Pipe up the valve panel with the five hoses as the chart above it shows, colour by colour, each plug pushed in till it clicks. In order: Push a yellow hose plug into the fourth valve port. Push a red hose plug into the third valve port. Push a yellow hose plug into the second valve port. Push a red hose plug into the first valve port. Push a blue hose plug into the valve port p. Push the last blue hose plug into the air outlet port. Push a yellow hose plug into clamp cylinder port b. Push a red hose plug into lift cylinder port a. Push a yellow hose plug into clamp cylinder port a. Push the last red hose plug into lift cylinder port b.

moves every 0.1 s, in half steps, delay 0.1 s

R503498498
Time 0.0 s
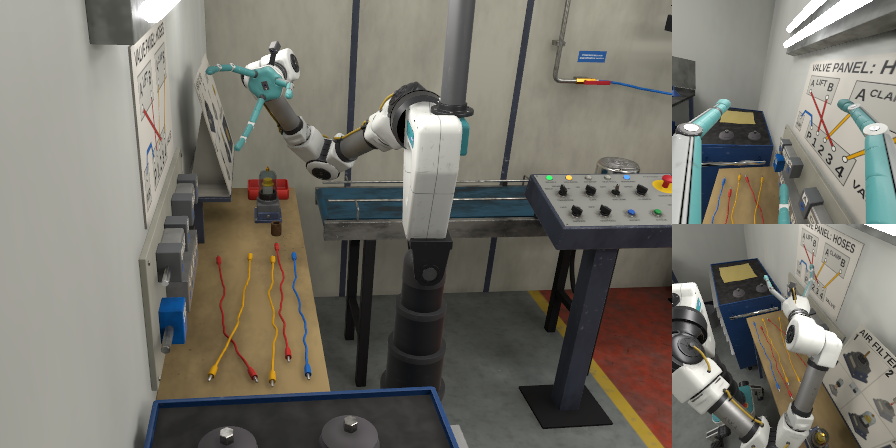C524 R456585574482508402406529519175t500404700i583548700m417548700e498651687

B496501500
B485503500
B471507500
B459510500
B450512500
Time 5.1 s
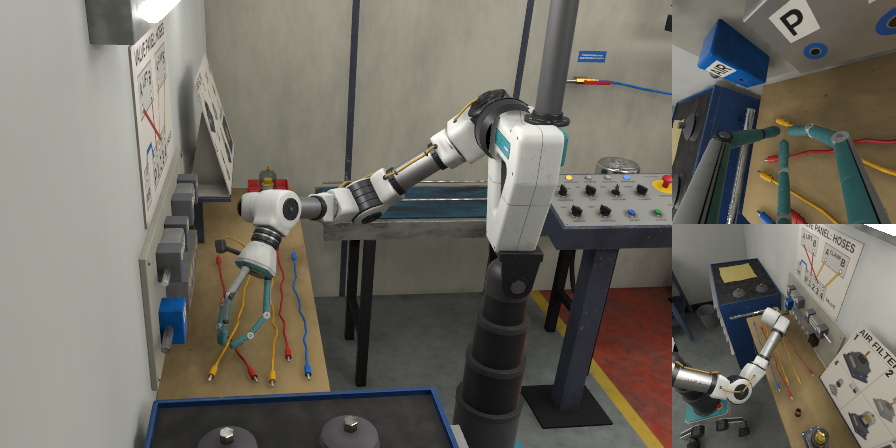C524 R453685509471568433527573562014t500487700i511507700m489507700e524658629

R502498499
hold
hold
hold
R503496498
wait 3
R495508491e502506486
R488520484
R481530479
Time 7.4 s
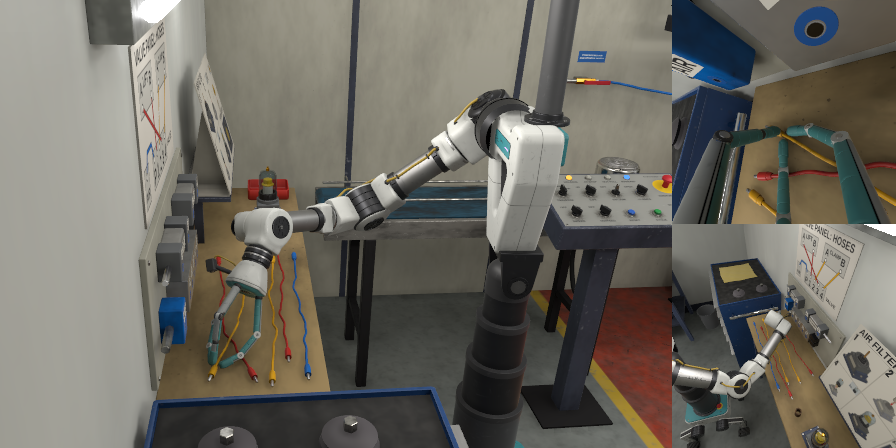C524 R449693505471568433527573562012t500487700i511505699m489505699e524660623

Ri479489491m521489491
Rm518491492
hold
Rt500499499
Ri484497494
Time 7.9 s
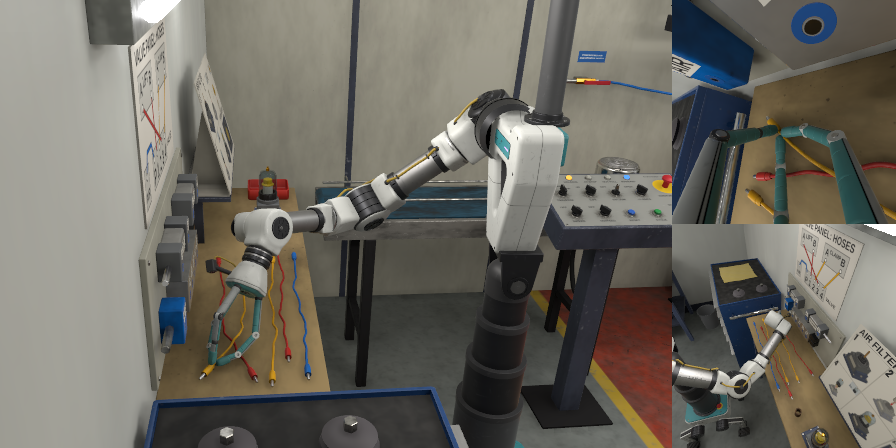C524 R449694505471568433527573562008t500482700i506498696m494497697e525660623

hold
hold
Rt500501500
hold
hold
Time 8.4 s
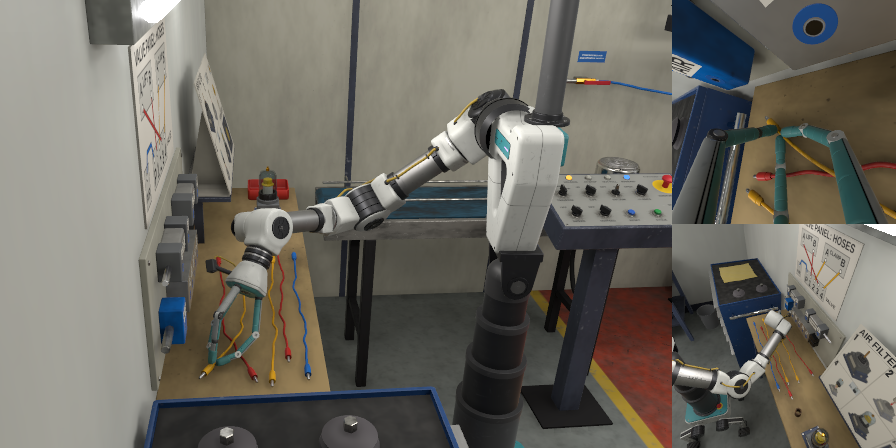C524 R449694505471568433527573562008t500482699i506498696m494497697e525660623

hold
hold
R503476498500504500500
R504450499500510500500
R506422508500520500500
R512408521500530500500
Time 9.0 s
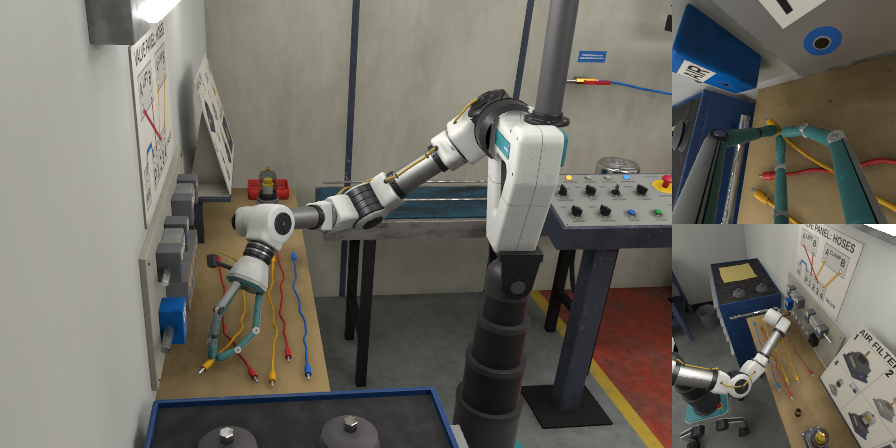C524 R449689505469568434529573561008t500482699i506498696m494497697e524659623

R520408548500538500500e497490535
R526412571500544500500e506498546
R531422590501546502500
R531432600501548502500
R529444607501548502500
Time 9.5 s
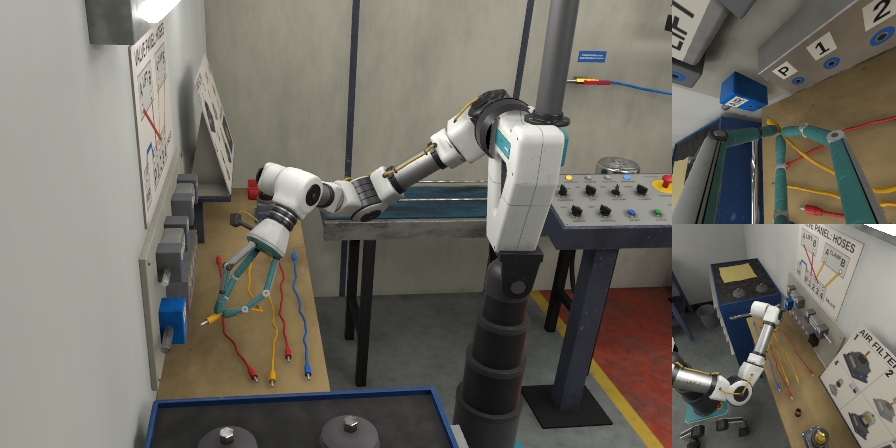C524 R452672518451568445545574551008t500482699i506498696m494497697e524658631

R525454613500548500500
R520466616500548500500
R515478618500548500500
R509492621500548500500
R503504620501546502500
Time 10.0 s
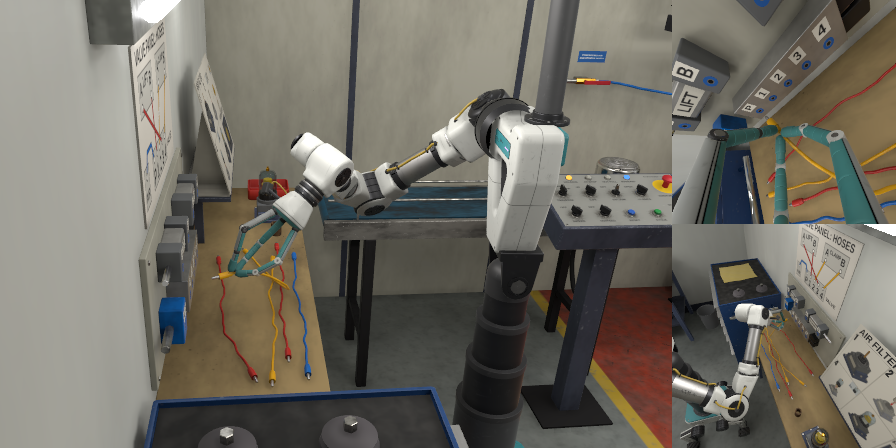C524 R455664544435567464559574532008t500482699i506498696m494497697e528658643

R498510616503546500500e533512545
R491514609503544500500e523498548
R481516592500540500500e508482545
R469516573500536500500e493468543
R458514543500526500500e481462525
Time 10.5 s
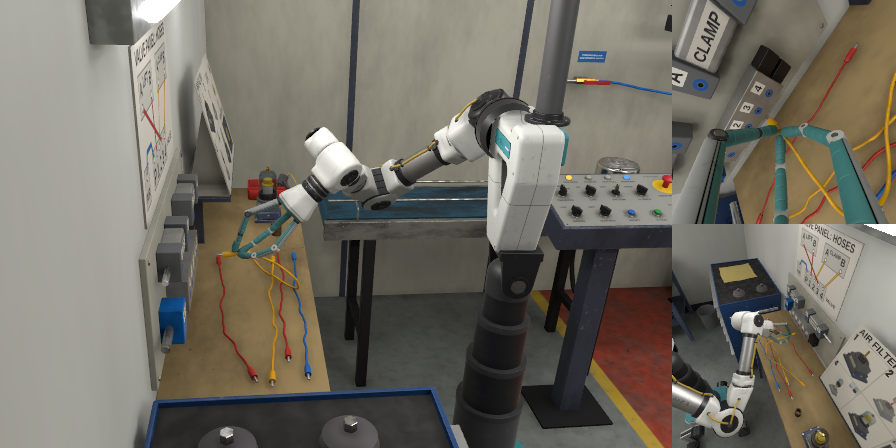C524 R453667568427567485565575513008t500482699i506498697m494497697e533659653

R454512516501516502500e479470506
R466508502503508500500
hold
hold
hold
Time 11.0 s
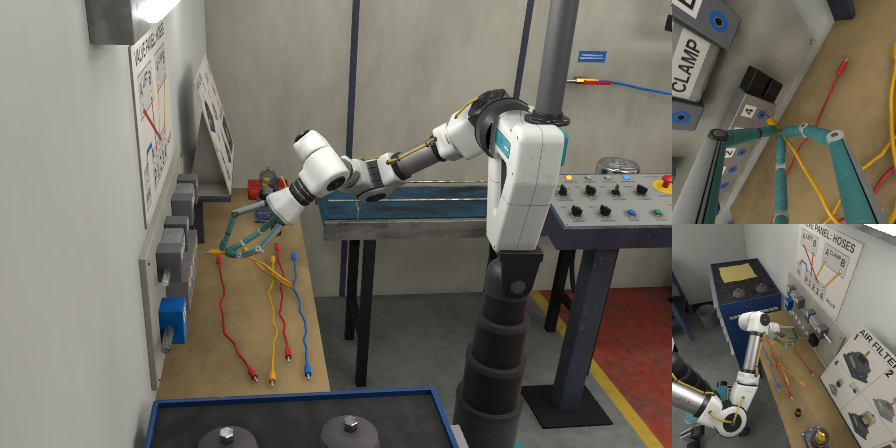C524 R446669572426567493566575507008t500482699i506498697m494497697e530654655

hold
hold
hold
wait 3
R493498495500494500500
R485498494498490501500
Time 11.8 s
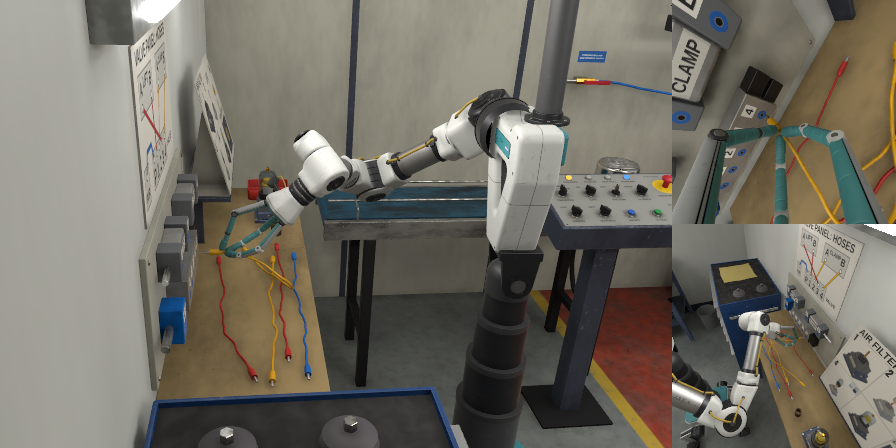C524 R445669572426567493566575507008t500482699i506498697m494497697e530654655

R481498495498490501500
R482498494
R483496495
R483496495
R483494495
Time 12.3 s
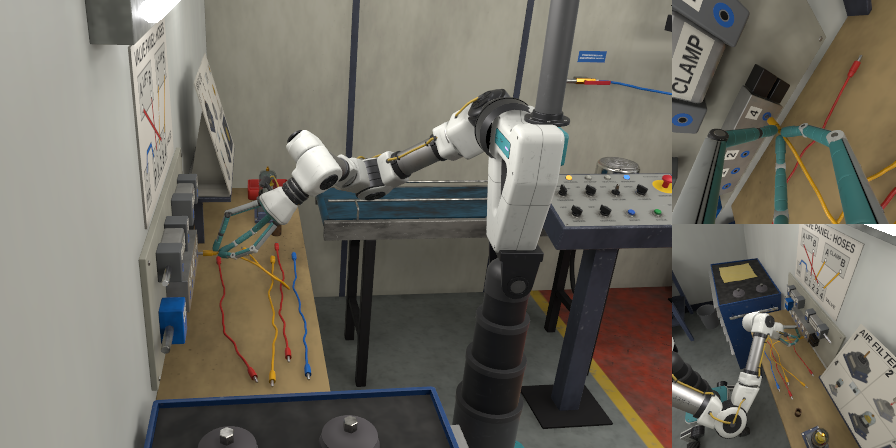C524 R442669571426566489566575510008t500482699i506498697m494498697e529653656

R482494496
R479494496
R479496496
R483496495
hold
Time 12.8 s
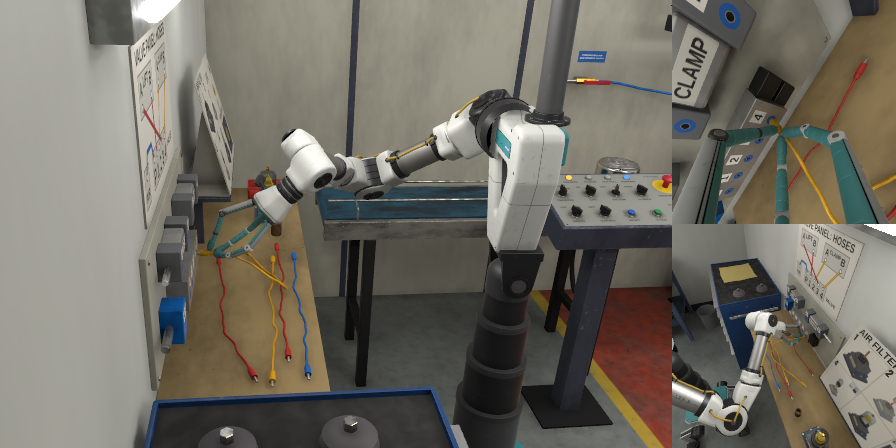C524 R439668571426567489566575510007t500483699i506500697m494500697e528652654

hold
hold
hold
R490498497
R486498498
R483496498
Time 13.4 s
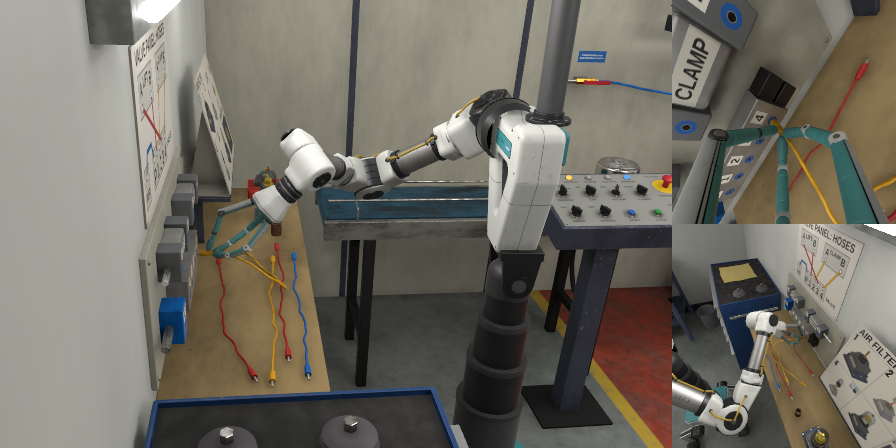C524 R438668571426567489566574510007t500483699i506501697m494501697e528652654

R479496496
R476494496
R473494495i484491493
R472494497
R472496497m518491492
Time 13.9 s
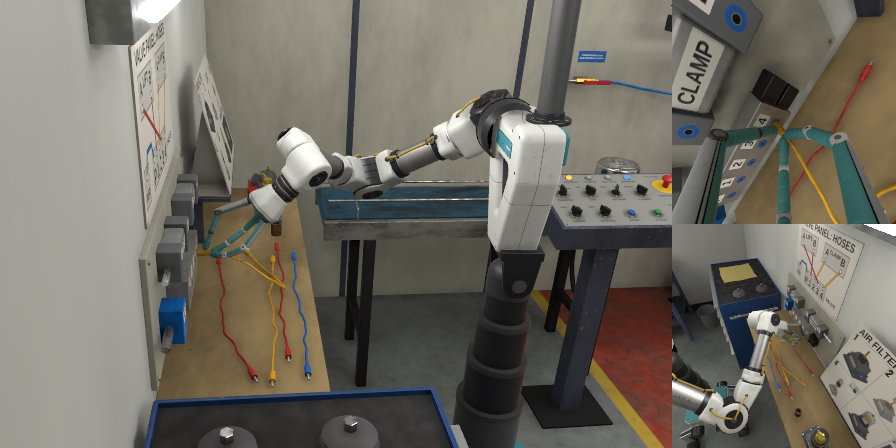C524 R436668570427567489566574510009t500483699i505505697m494504697e527651653

R472494497
R469496496
R466496496
R498500497500500500500
R499500498501500502500
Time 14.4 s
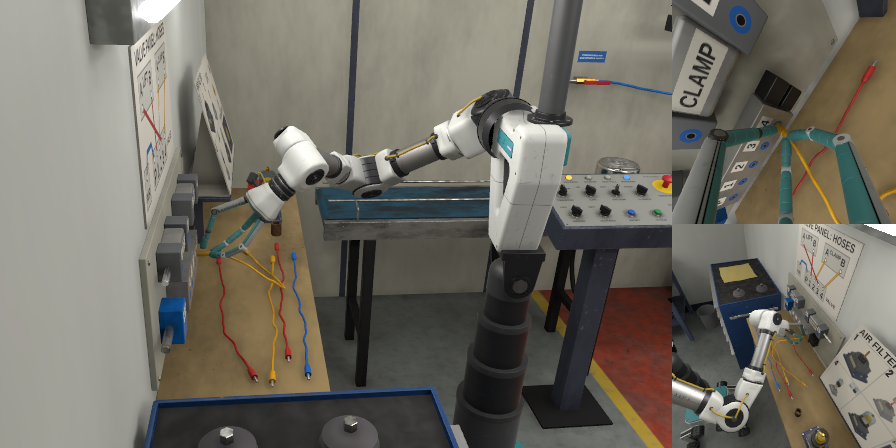C524 R435667570427568489567574510013t500483699i506509697m494508697e526650652

hold
hold
R493496498
Ri483489493m518490492
R493496498i482489492
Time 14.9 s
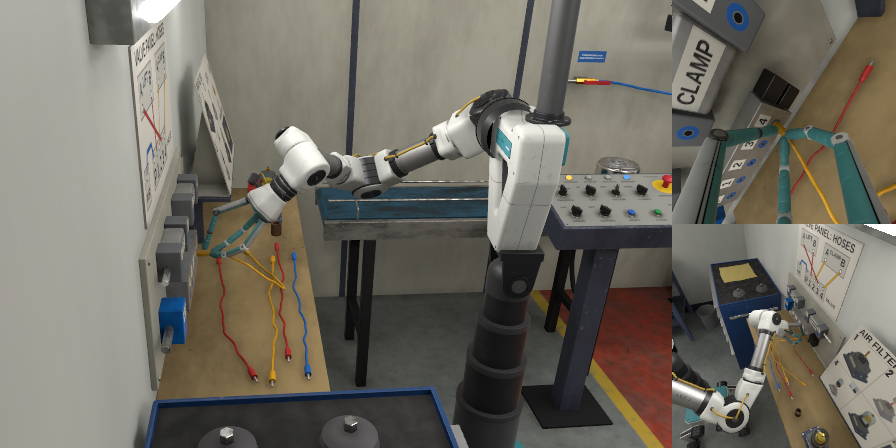C524 R436668570427568489567573510009t500483699i506505697m494504697e526651653

R500498500498502504500m519490491
R508500501
R514502502
R516502500500500503500i482491492
hold
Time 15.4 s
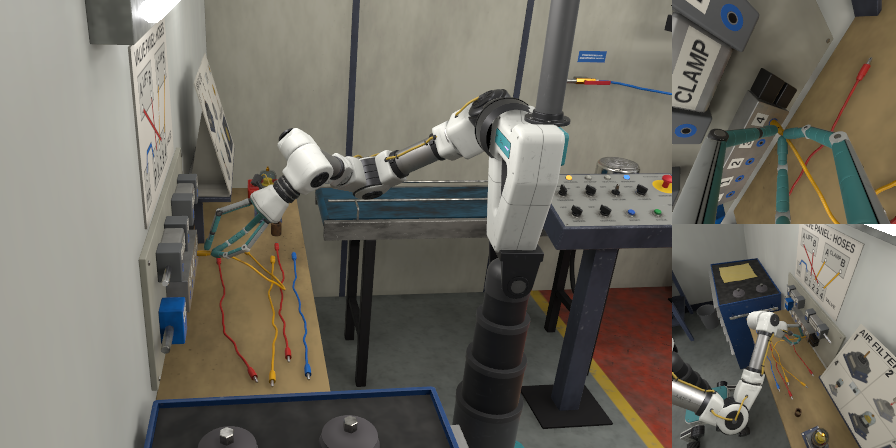C524 R438668571426567489566574509006t500483699i505502696m494500696e527651654

R509498498
hold
hold
R503496498i506507504m494509504
hold
Rm495508503
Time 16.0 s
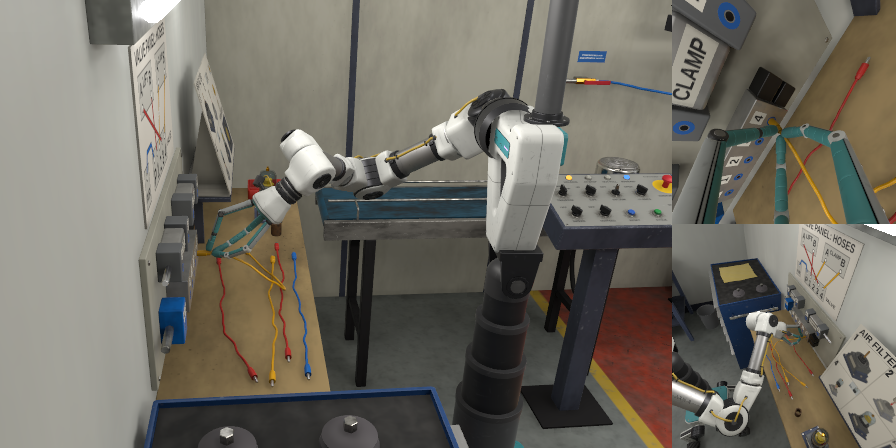C524 R438669571426566489566575510007t500483699i506500697m494499697e528652655

hold
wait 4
R502498499
hold
hold
R516478500500496500500
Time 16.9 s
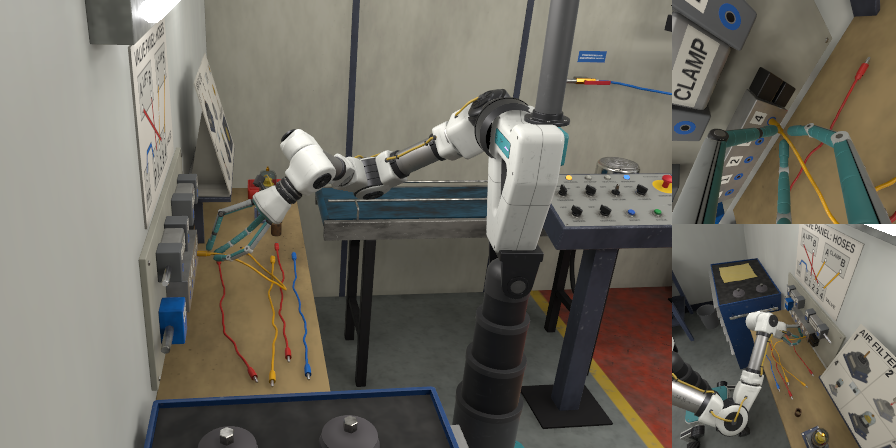C524 R438668571426566489566575510016t500483699i511506700m489507700e528652655

R530460499500492500500
R543454487500480500500
R545462470500466500500
R540478451502458499500
R534492440502454499500
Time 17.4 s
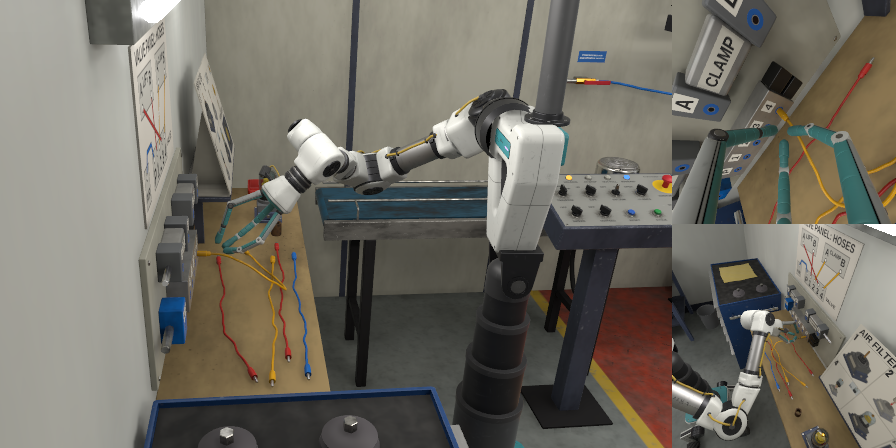C524 R445662568428566480564575518016t500483699i511506700m489507700e528650658

R531502432500452500500
R527508431500450500500
R525510432500450500500
R524512430500450500500
R524512430500452500500
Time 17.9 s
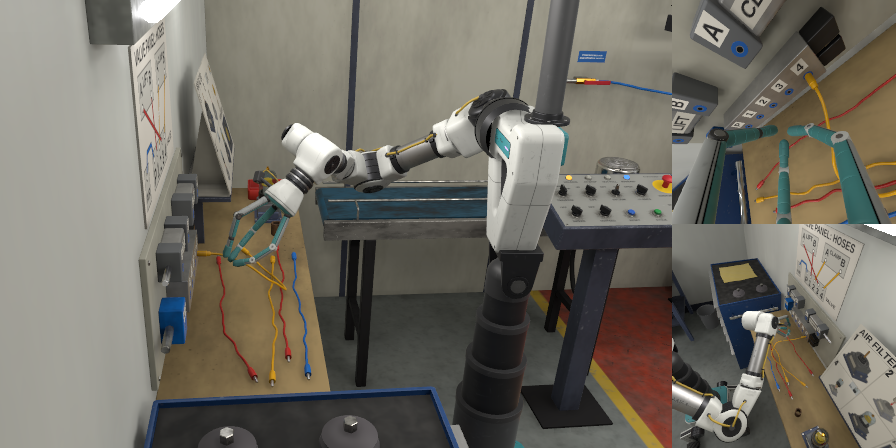C524 R451663553439567457554574539016t500483699i511506700m489507700e528649659

R523512429500452500500
R521512430500452500500
R521512430500452500500
R521514430499452498500
R521518430499450498500
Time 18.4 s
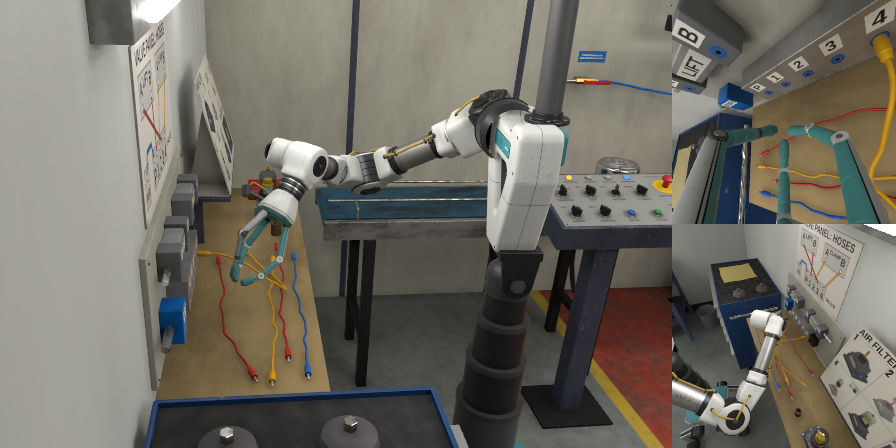C524 R456667538457568440538574556016t500483699i511506700m489507700e526649655

R521522430500450500500
R521526433500452500500
R521530433500452500500
R519536437500452500500
R519542440500452500500
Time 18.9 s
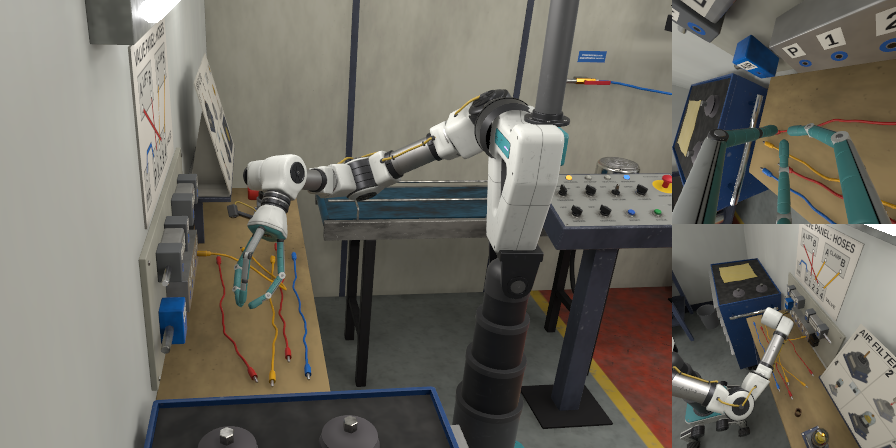C524 R461672523481568429517573566016t500483699i511506700m489507700e522649646

R518548442500452500500
R513552446500452500500
R512556450500454500500
R509556460500468500500
R508552468
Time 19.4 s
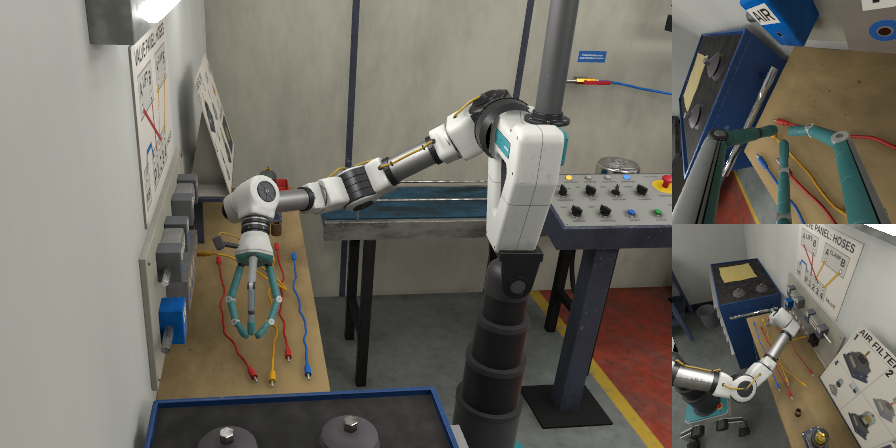C524 R466683512506569427495573568016t500483699i511506700m489507700e519651632

R506536482
hold
R502506496
hold
hold
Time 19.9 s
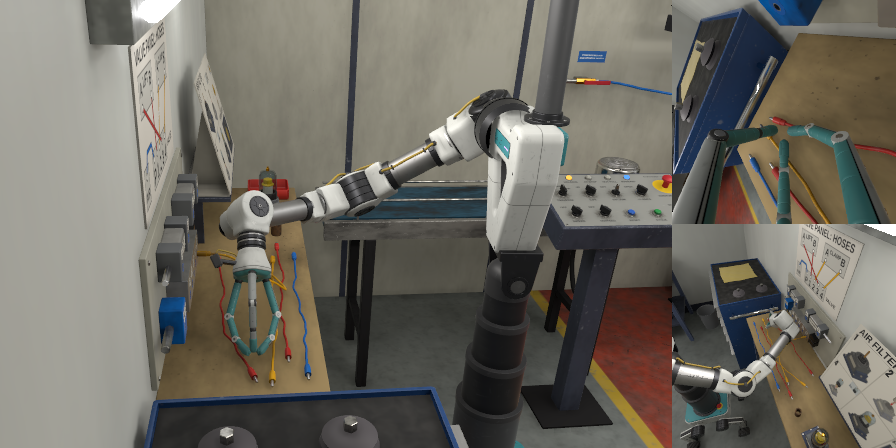C524 R466689509509568428492573568016t500483699i511506700m489507700e519652627

hold
R492504483500498500500
R485508471500496500500
R485514468
R493518478
R499518486
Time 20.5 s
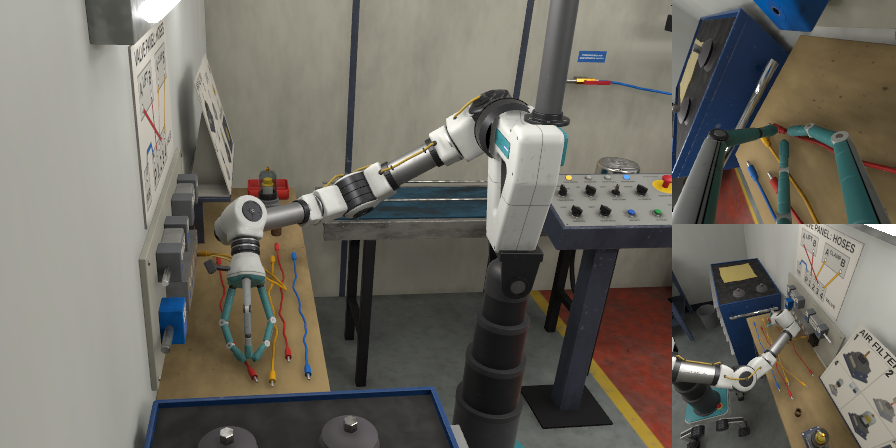C524 R464691505511568428490573568016t500483699i511506700m489507700e518651622

R503516490
hold
hold
R503502498
Ri500502500m499501500
hold
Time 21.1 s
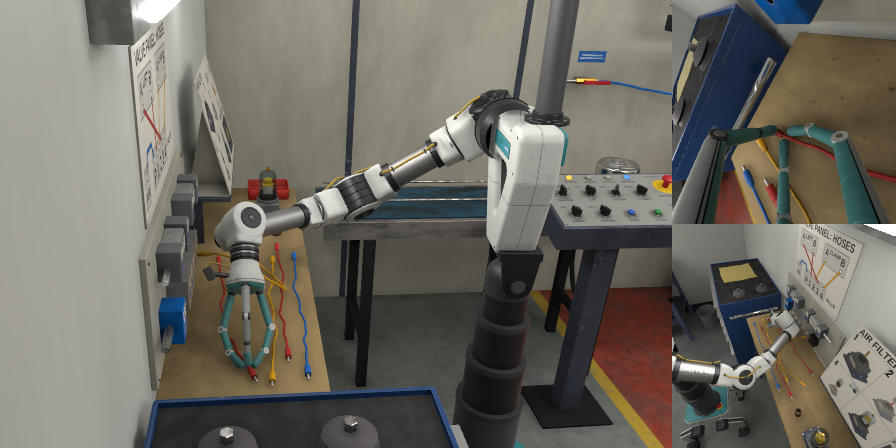C524 R464693504510568428490573568015t500483699i511505699m489506699e518652620

Ri501504500m498503500
Ri480491491m519490491
Ri479490491m520490491
Ri483491492
hold
hold
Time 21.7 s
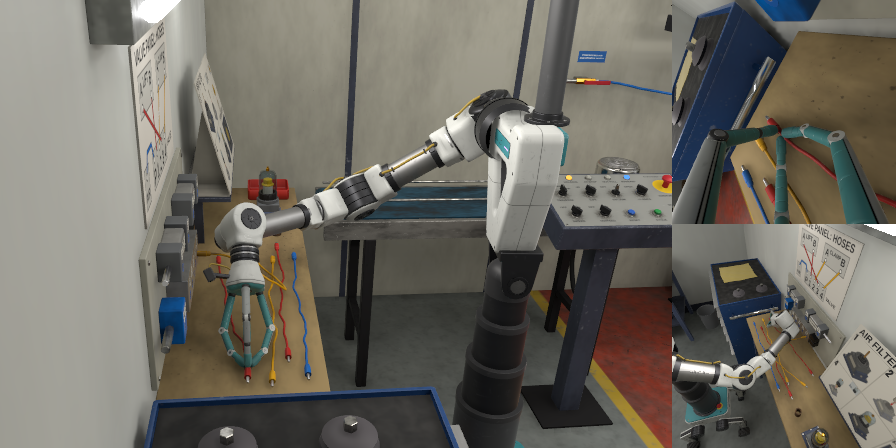C524 R464694504511568428490573568007t500483699i506499696m493499696e518652620

hold
hold
hold
R502498499
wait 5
R502494499501502502500
R504476499501506502500
R504454499500514500500
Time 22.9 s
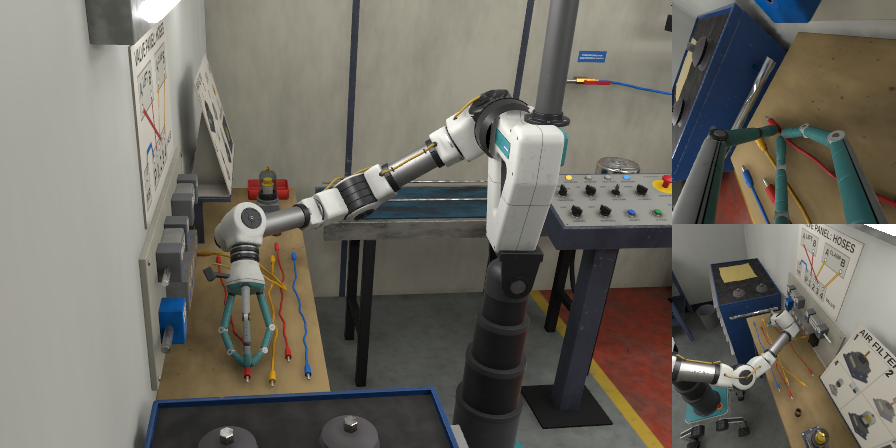C524 R464694504510569428491573568007t500483699i506499696m493499696e518652620

R507434502500526500500e500496536
R507426509500536500500
R510426523500542500500
R513432536498546501500
R513438546498546501500
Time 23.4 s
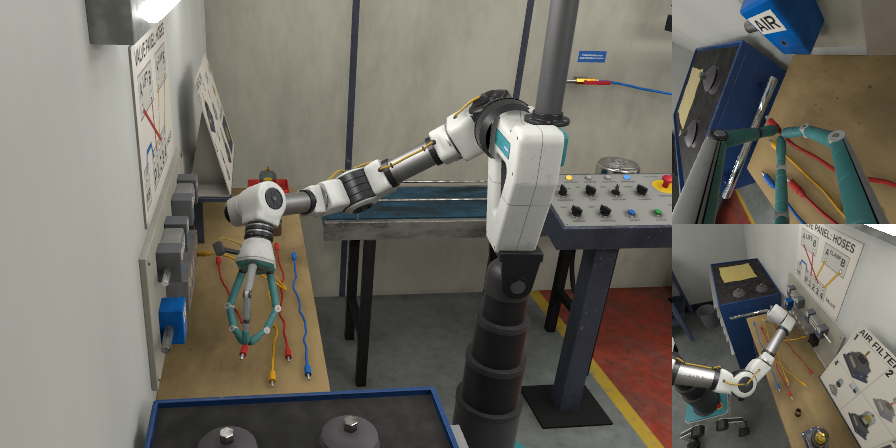C524 R464681506494569428505573569007t500483699i506499696m493499696e518651628

R514444553498546501500
R512448557500546500500
R511454560500546500500
R511458563500546500500e515496552
R508462565500548500500
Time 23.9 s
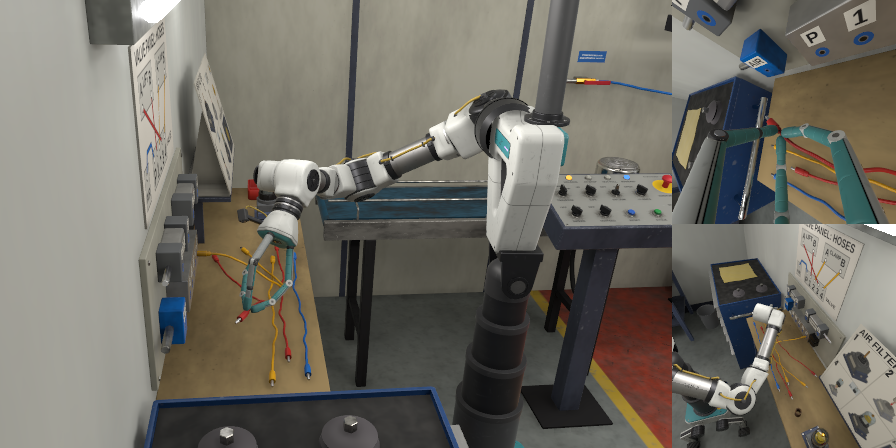C524 R465670518470568433527573563007t500483699i506499696m494499696e521649643

R505468568500548500500
R500474568500548500500
R498480568500546500500
R496486569500546500500
R490492569500548500500
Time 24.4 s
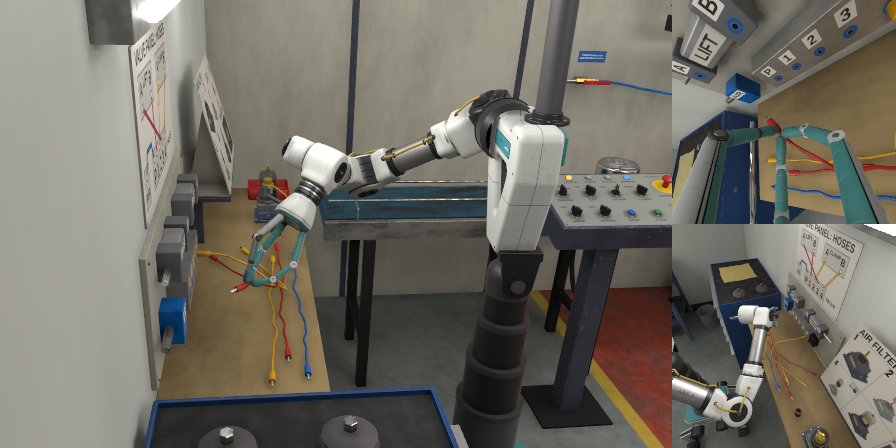C524 R463664534450568446546574550007t500483699i506499696m494499696e524649651

R488500568501548502500
R485506568501548502500
R484508566501548502500
R481508566500548500500
R476510563500548500500
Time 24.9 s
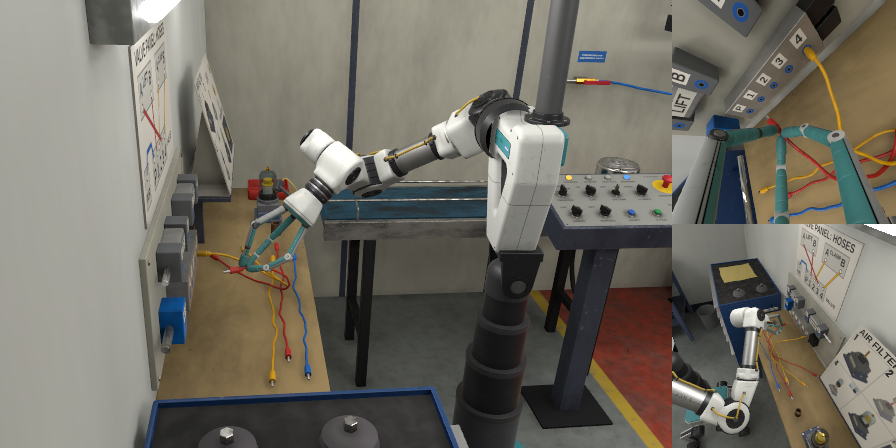C524 R459665550434567466559574531007t500483699i506499696m494499696e527650654

R468512556500546500500
R459514545501544502500
R453514524501536502500e484494477
R452512507501526502500e475478481
R464506500e479476489
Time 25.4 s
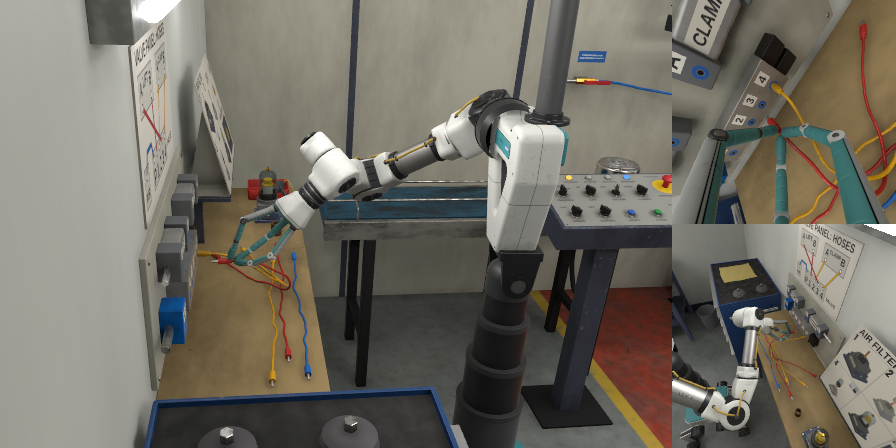C524 R451668561427567487566574512007t500483699i506499696m494498696e527652652

R482502496t500500501
hold
hold
hold
Rt500500499
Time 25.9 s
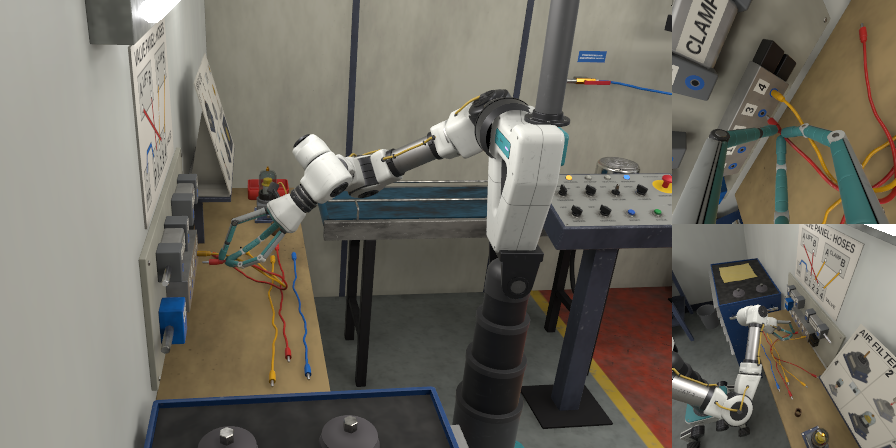C524 R447669561426567490566574509007t500482700i506499696m494498696e524649650

hold
hold
hold
hold
hold
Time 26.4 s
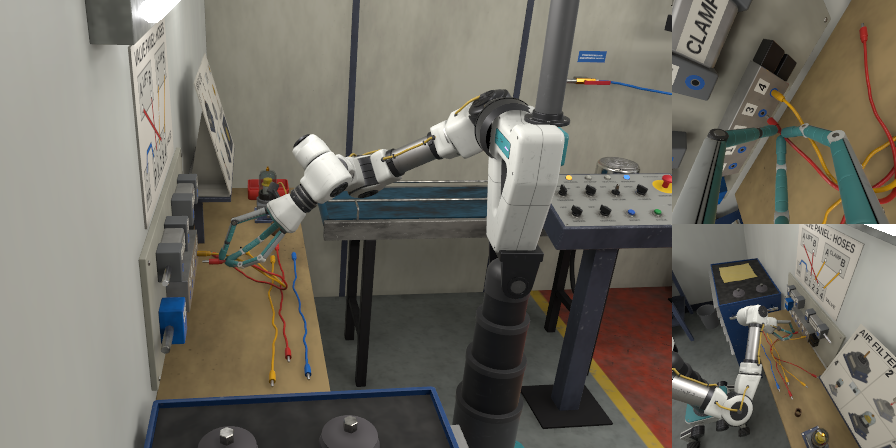C524 R447669561426567490566574509007t500482699i506499696m494498696e524649650

hold
R498498497502500499500
R492498496500498497500
R488496494
R487496493500498497500
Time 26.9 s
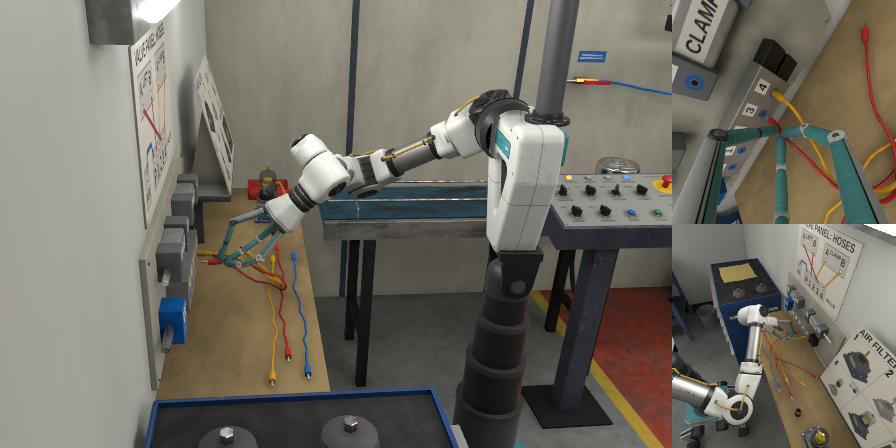C524 R446669561427567490567574510007t500482699i506499696m494498696e523649650

R487496493500498497500
R485496494
R483496495t500500501
R483496495
R483496495
